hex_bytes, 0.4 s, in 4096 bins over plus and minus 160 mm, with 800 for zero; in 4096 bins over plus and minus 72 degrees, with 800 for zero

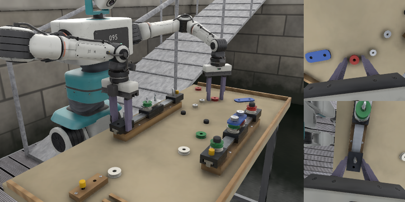R -112 411 872, 0 100 0, 81 0 -58, 52. L 308 449 1260, 0 100 0, -99 0 -16, 56. Base. Camera 463, 0 34 94, 100 1 0

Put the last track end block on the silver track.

7FF80380D8008008007A8800800800800800800DC1800800800
